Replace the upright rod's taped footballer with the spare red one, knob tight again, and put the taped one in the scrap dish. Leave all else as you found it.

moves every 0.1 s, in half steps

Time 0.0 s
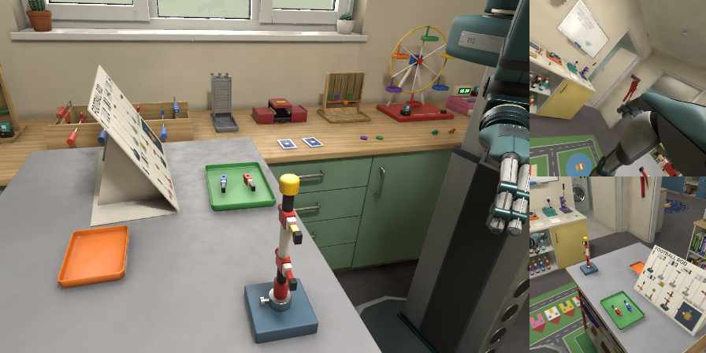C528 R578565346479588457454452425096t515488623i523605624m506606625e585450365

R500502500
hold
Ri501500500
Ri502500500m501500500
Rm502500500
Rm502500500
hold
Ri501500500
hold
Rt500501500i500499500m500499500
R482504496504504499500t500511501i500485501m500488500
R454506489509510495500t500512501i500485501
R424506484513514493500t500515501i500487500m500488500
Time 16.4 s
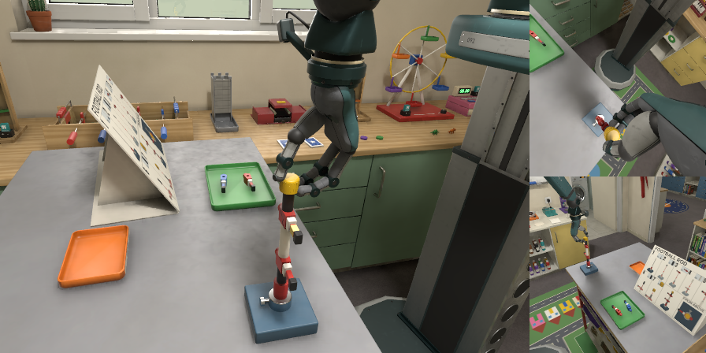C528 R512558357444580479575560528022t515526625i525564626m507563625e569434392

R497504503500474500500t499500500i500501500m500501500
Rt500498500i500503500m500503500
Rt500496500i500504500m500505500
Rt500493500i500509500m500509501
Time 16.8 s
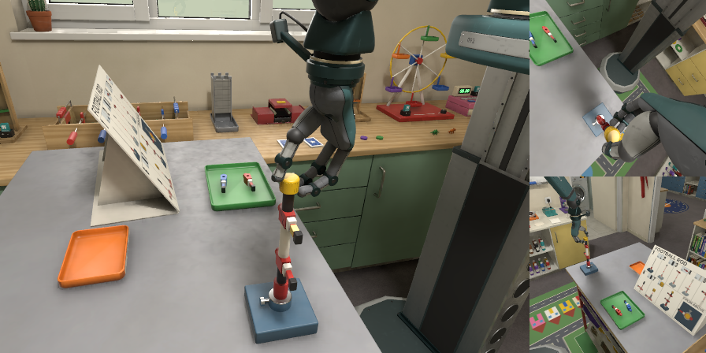C528 R512558357445580475573560533029t515523625i524568626m506567625e569434392

Rt500495500m500509501
Rt500498500i499504500m500505501
Rt500501500m500501500
R501502497500520500500
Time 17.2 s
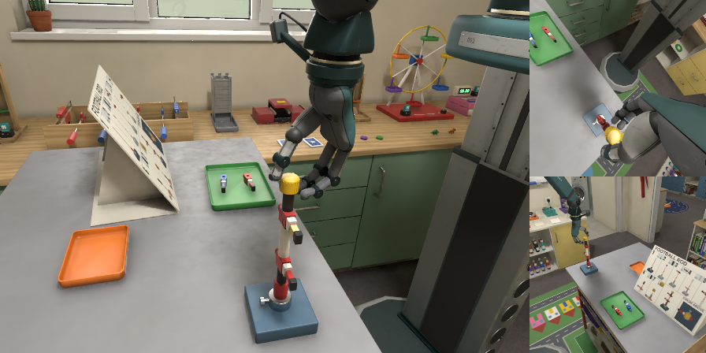C528 R512558357445580475573560533039t515519625i524574626m507573626e568434392

R502502495500548500500
R501502491500576500500
R499502490500594500500
R498504488500604500500
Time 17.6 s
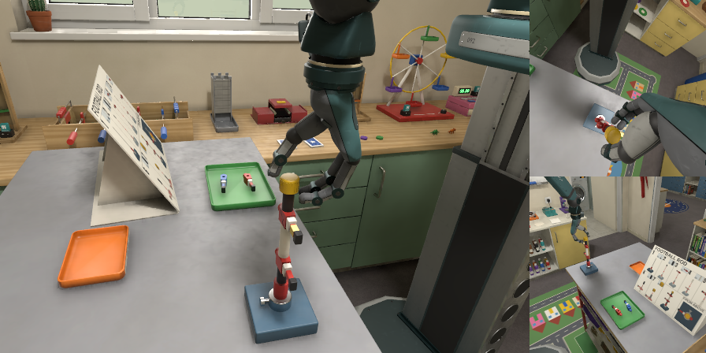C528 R512558356441580510579560486038t515520625i524573626m506573625e568436390

R496502489500608500500
R494502489500610500500
R493502492500612500500
R490504495500614500500
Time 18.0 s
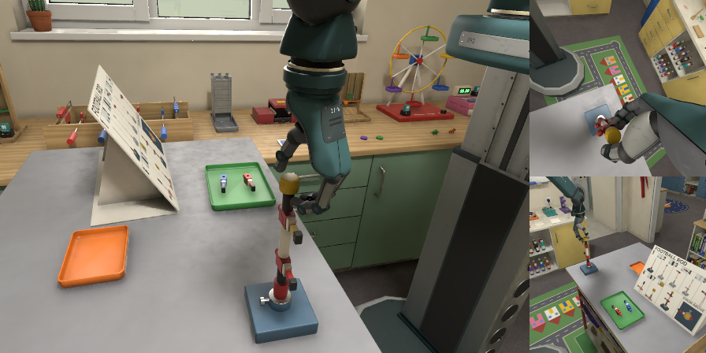C528 R512558356462580547551560438038t515520625i524573626m506573625e566441388

R488502496500614500500
R487502498500616500500
R487502500500616500500
R486502503499618503500
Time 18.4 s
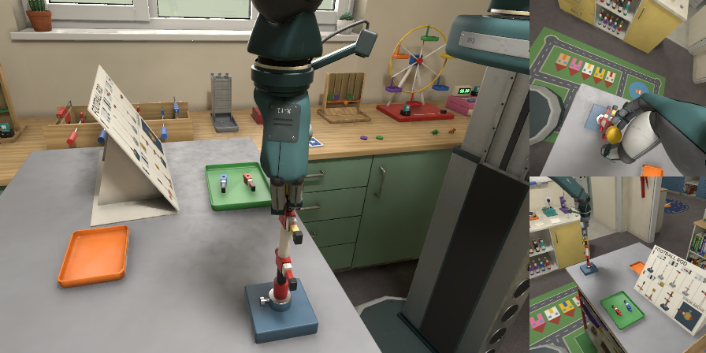C528 R511558356516580558479561423038t515520625i524573626m506573625e562445389

R487502507499618503500
R491502510500618500500
R493502509500618500500
R493502511500618500500
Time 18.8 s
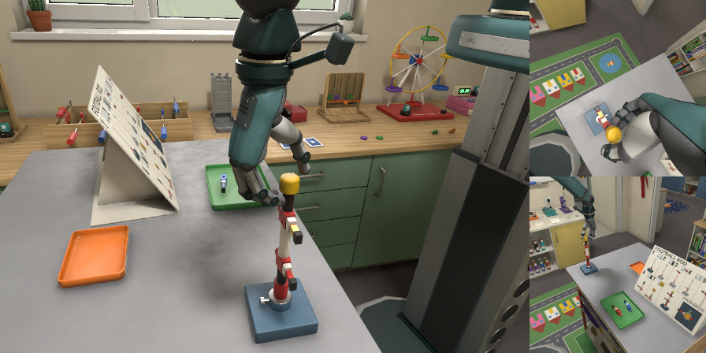C528 R510558356555580525428560467038t515520625i524573626m506573625e560445393

R496502512500616500500
R501500515500614500500
R503502514500614500500
R504502511500614500500
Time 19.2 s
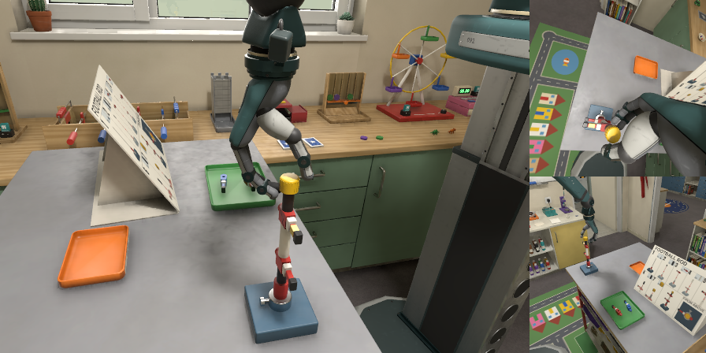C528 R510558357555580476427560532038t515520625i524573626m506573625e560440397

R506502511500612500500
R509502507500608500500
R511502507500608500500
R510502505500606500500
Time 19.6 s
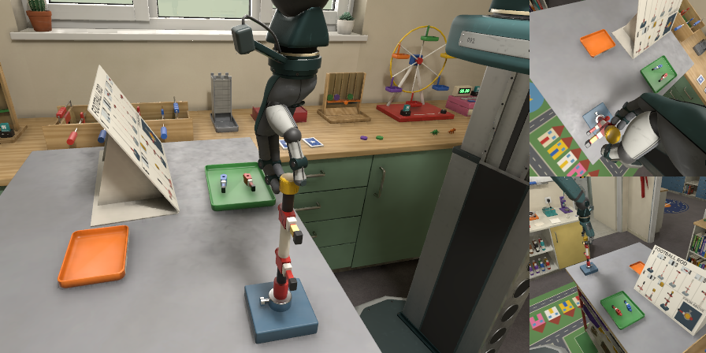C528 R511558358521580443473560575038t515520625i524573626m506573625e563436398

R511502502500604500500
R512502498500604500500
R512502498500604500500
R509502497500594500500
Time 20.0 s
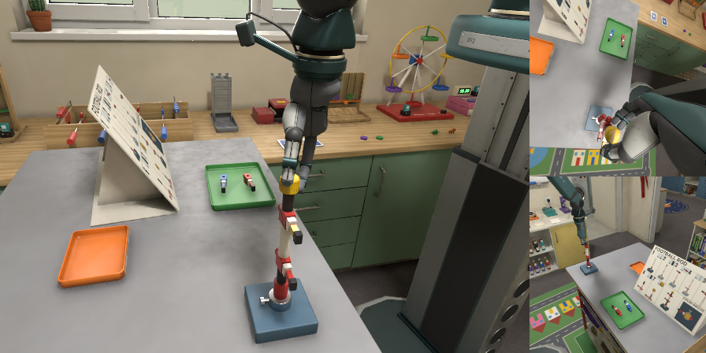C528 R512558357476580444531561573038t515520625i524573626m506573625e567433396

R507502495500582500500t500503500i500498500m500499500
R506502498499556498500t500507500i500494500m500495500
R502502499502526499500
Rt500506500i500494500m500495500
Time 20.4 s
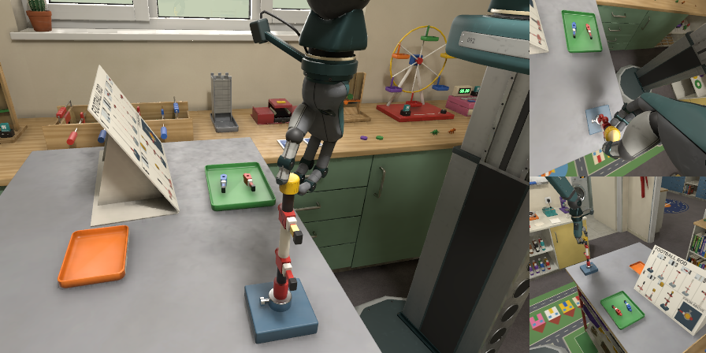C528 R512558357459580455554560559029t515525625i524569626m506569625e568433395

R500504500500500500500t500500499i500494500m500495500
Ri500496500m500495500
Rt501504499i500498499m500499500
Rt501511498i500497499m500499499
Rt501516497i499495498m500497498
Rt501516496i499493498m500495497
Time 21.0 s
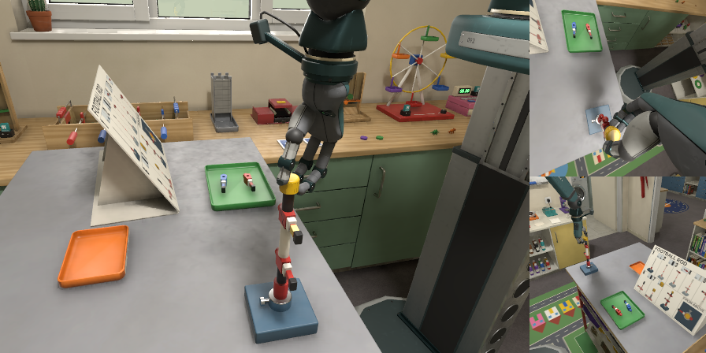C528 R512558357459580455554560559025t515526624i524566626m507566625e568433394

hold
hold
R497502503500470500500
R495502504500440500500
R491502505500416500500
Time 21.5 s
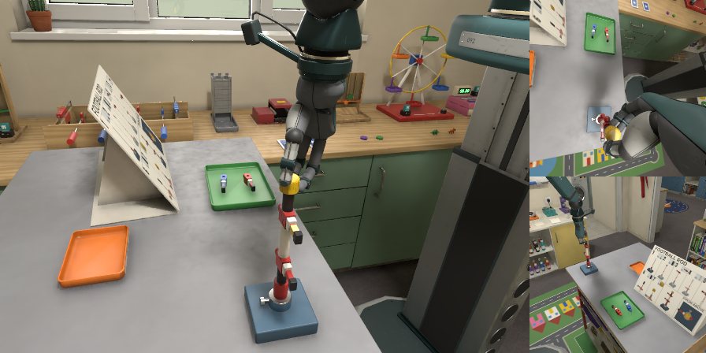C528 R512558357474580446535560572024t515527624i524566625m507566624e567433395

R489504504500404500500
R488502502500398500500
R487502500500396500500
R488504496500396500500
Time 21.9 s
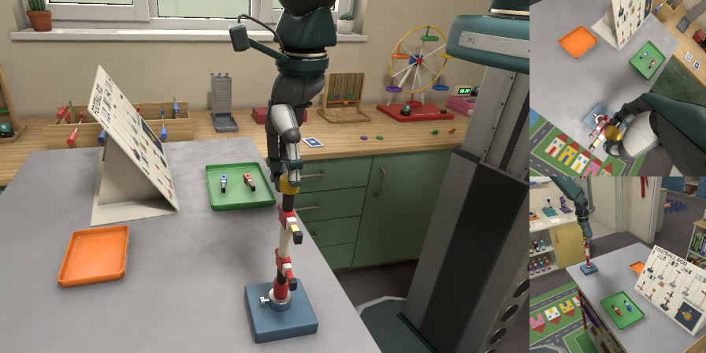C528 R511558358518580443477560576024t515527624i524566625m507566624e564435398

R489502493500394500500
R489502493498392501500
R492504490498390501500
R493502487498388501500
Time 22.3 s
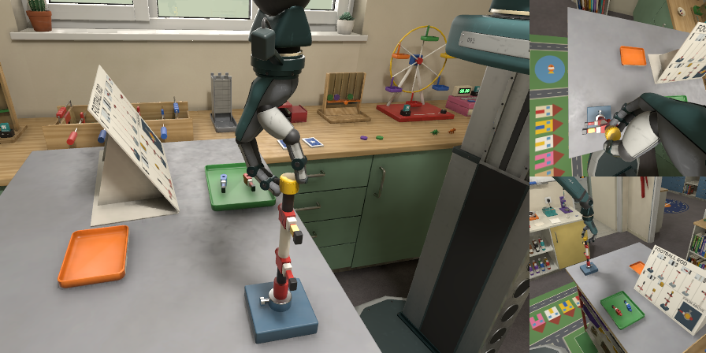C528 R510558357554580473429560537024t515527624i524566625m507566624e561439397

R495504487500386500500
R499504485500386500500
R503502484498384501500
R505502485498382501500
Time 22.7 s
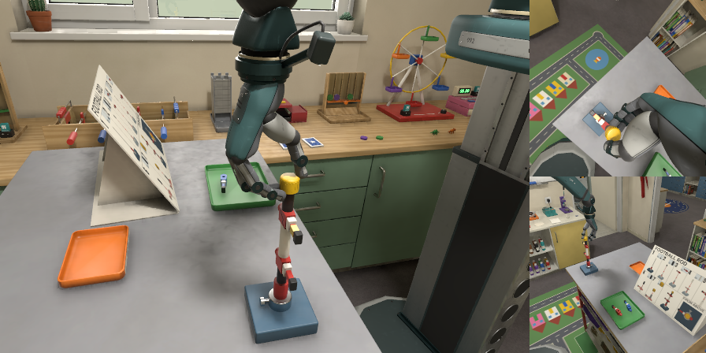C528 R510558356556580522426560471024t514527624i524566625m506566624e560444394

R508504487500382500500
R511504488500382500500
R514502491500382500500
R515502495500382500500
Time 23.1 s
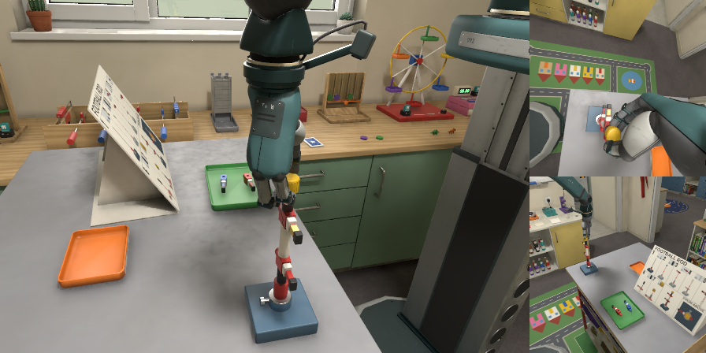C528 R511558356519580557474560424024t514527624i524566625m506566624e561445390

R516504497500382500500t503514497i498492498m500495499
R515504501500384500500
R516502503502384499500
R515502505502386499500
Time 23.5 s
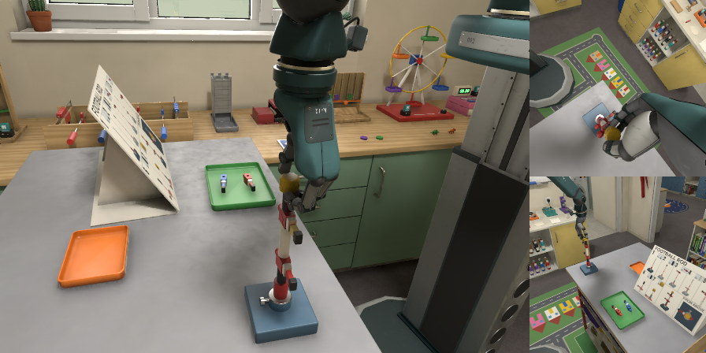C528 R511558356469580552540560431024t515526624i523565625m506565625e565442388

R512502509502386499500
R510504511500388500500
R508502512500390500500
R505502513502392499500
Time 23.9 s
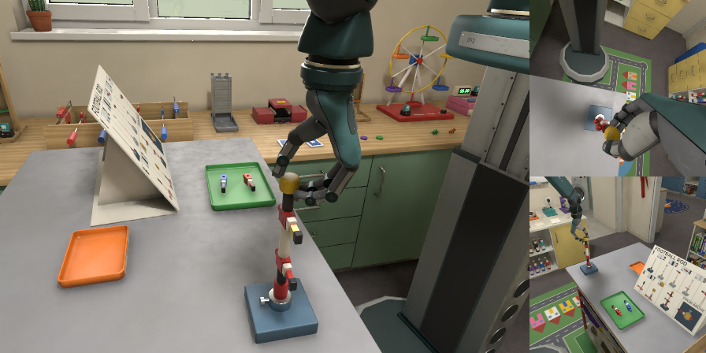C528 R512558356441580513577561482024t516526625i523565625m506565625e568437389

R500502513502396499500
R500502511502408499500
R499502509500424500500t500511497i500495498m500497499
R498504507500454500500t500504500i500498500m500499500
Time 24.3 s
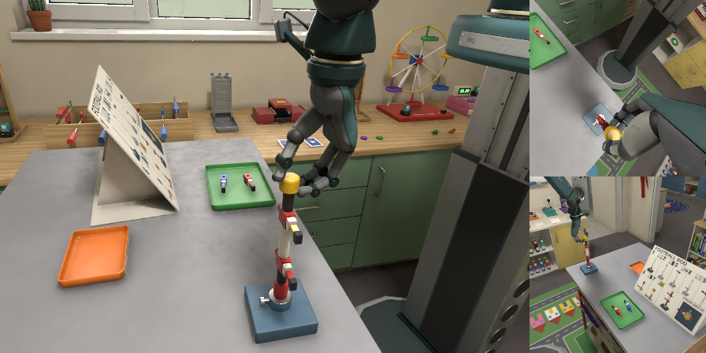C528 R512558357444580477573561531024t516526625i524566625m506565625e569434392

Rt500499500i500501500m500501500
R500502500t500497500i499503500m500503500
Rt500496500i499505500m500506500
Rt500495499i500507500m500507500
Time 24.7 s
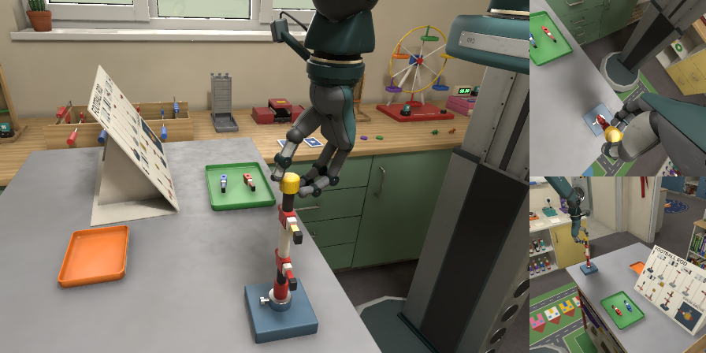C528 R512558357445580475573560533032t516522625i523569625m506570625e569433392

Rt500497499i501505500m500505500
Rt500499500
R500502500500504500500
R501502497500530500500
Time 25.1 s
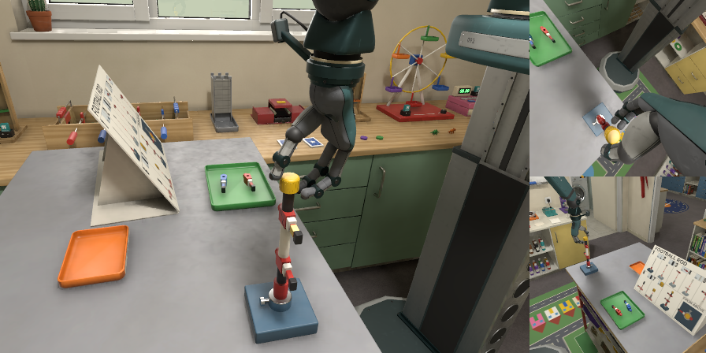C528 R512558357444580477574560530038t516520625i524573625m506573625e569434392

R502502493500560500500
R500502489500584500500
R498502488500598500500
R496502489500606500500
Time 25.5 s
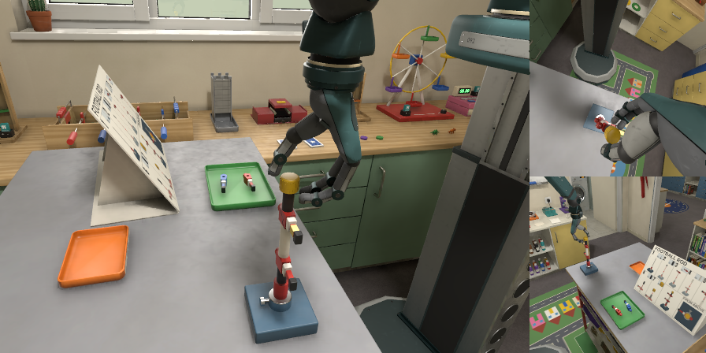C528 R512558356442580515577560480038t516520625i524573625m506573625e568436390

R496502489500610500500
R495504491500610500500
R491502493500612500500
R488502496500614500500
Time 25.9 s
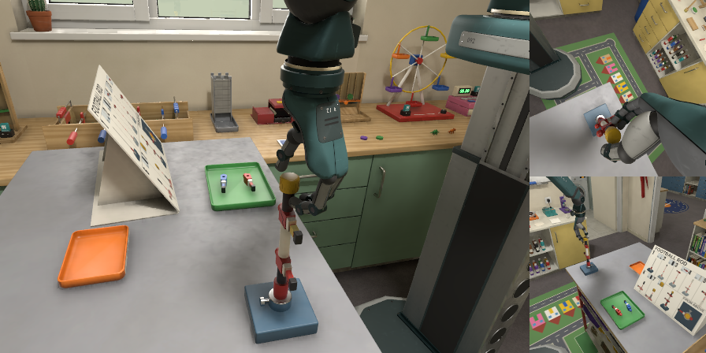C528 R511558356471580553538560430038t516520625i524573625m506573625e566441388

R488502496500616500500
R487502498500616500500
R488502502500618500500
R487502505499618503500
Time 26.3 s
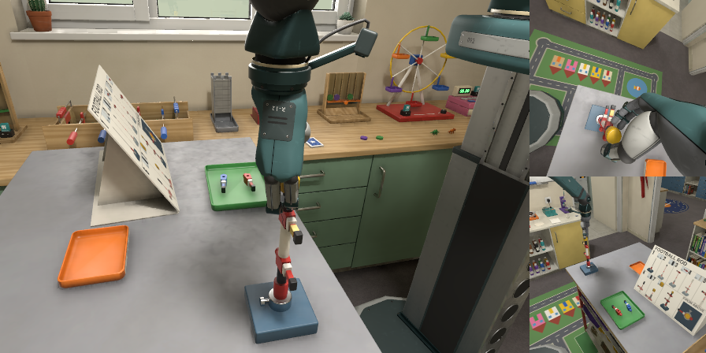C528 R511558356515580559480561423038t516520625i524573625m506573625e562445389

R488502508499618503500
R491502510500618500500
R493502511500618500500
R496502512500618500500
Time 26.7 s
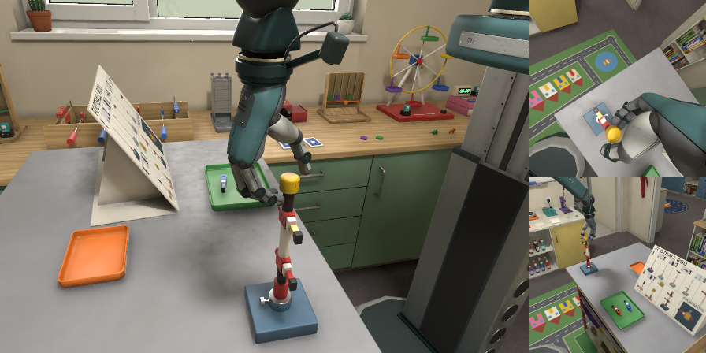C528 R510558356554580526428560465038t516520625i524573625m506573625e560444393

R498502511500616500500
R500502513500614500500
R502502512500612500500
R506502511500612500500
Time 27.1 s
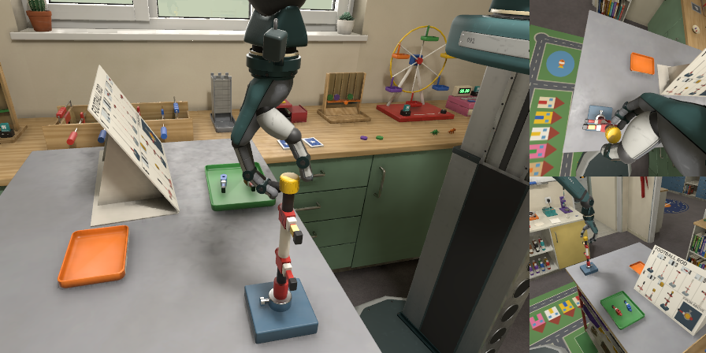C528 R510558357553580472430560538038t516520625i524573625m506573625e560440397

R508502510500612500500
R509502507500610500500
R510502505500608500500
R512502504500604500500
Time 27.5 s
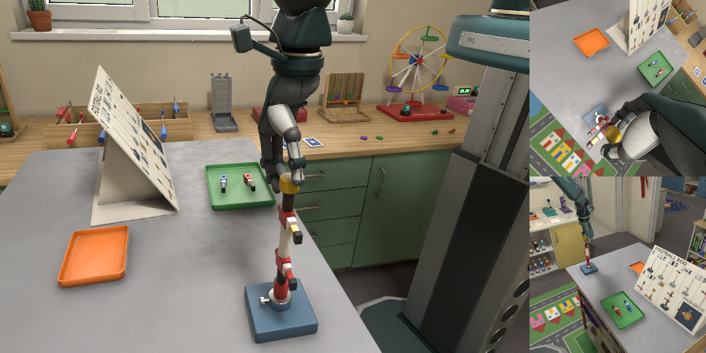C528 R511558357522580444471560574038t516520625i524573625m506573625e564435398

R511502502500604500500
R513502500500604500500
R511502496500602500500
R509502495500590500500
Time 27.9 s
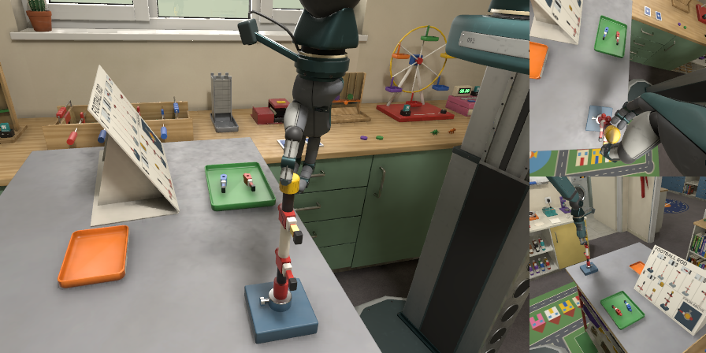C528 R512558357472580446536561571038t516520625i524573625m506573625e567433396

R507504495499572498500t500506500i500495500m500496501
R504502499501542497500
R500502500500516500500t499506500i500495500m500496500
Rt499501500i500495500m500494500
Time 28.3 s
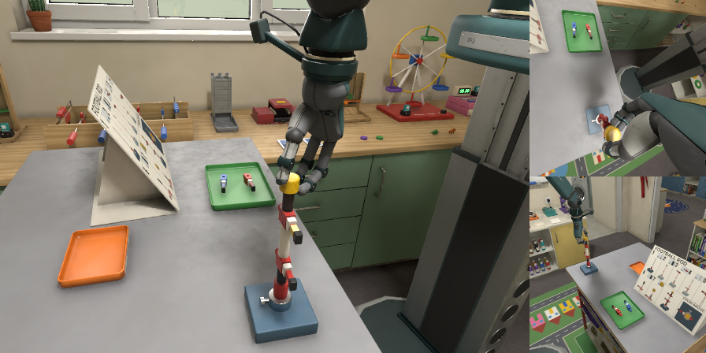C528 R512558357459580455554561559028t515525625i524568625m506569625e568433394

R501502502500500500500i500495500m500494500
Ri500499500m500495500
Rm500494500
Rt501506499i499497499m500498499
Rt501511498i499494499m500497498
Ri499495499
Rt501511497m500496498
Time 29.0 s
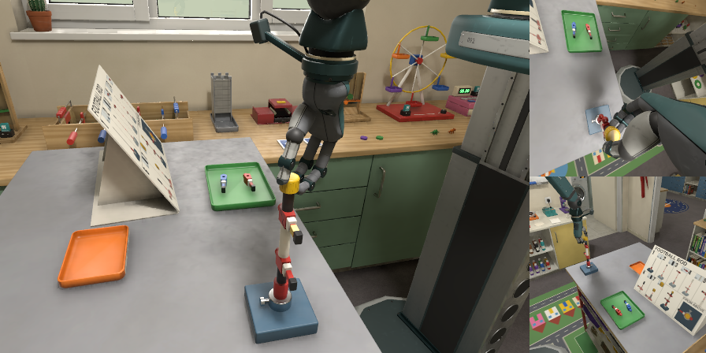C528 R512558357459580455554560559024t515526624i524566625m507564625e568433395

Rm500495498
Rt501511497i499495498
hold
Ri499494499
hold
Rt501512497
hold
R500504500
hold
Rt501513497
Rt501514497i500493498m499494498
hold
R499502503500484500500
R495502504500456500500t501515496i499494498m500495498
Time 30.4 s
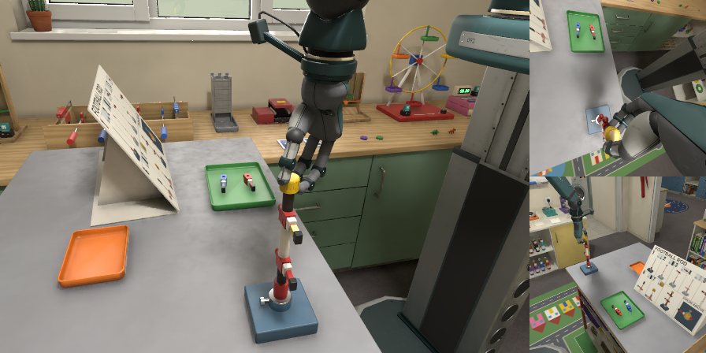C528 R512558357463580452549560563023t515526625i524565625m506563625e568433395

R491504505500430500500
R489502504500410500500
R488502502500400500500
R487502500500396500500
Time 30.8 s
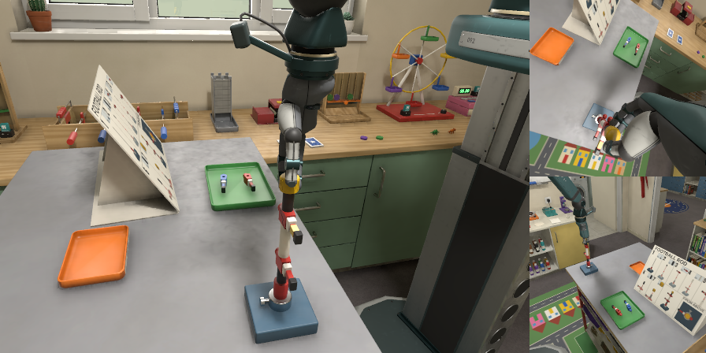C528 R511558358495580440507560580023t515526624i524566625m506564625e565434397

R487502498498394501500
R488504496498394501500
R489502493498394501500
R490502491498392501500
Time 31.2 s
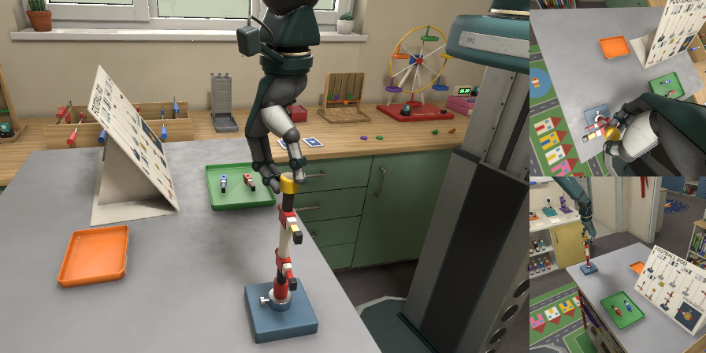C528 R510558358539580454449560562023t515526624i524566625m506564625e562437398

R493504487500390500500
R495504487500388500500
R499502485498386501500
R501504485498384501500
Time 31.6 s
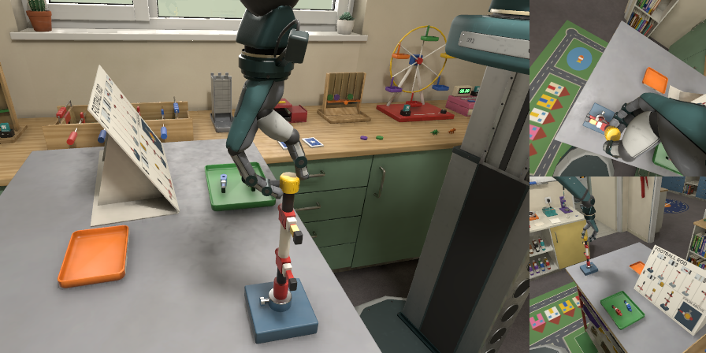C528 R510558357560580497420560505023t515526624i524566625m506564625e560442396

R505504485500384500500
R508504487500382500500
R511504488500382500500
R514502491500382500500
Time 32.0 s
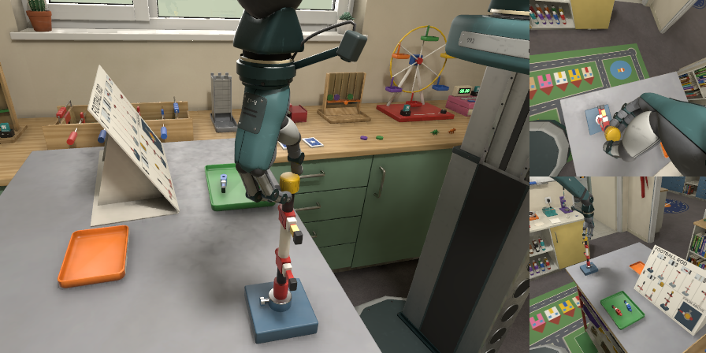C528 R510558356537580547451560437023t514526624i524566625m506564625e560445392

R515504495500382500500
R518504496500382500500
R517502500502382499500
R516502503502382499500
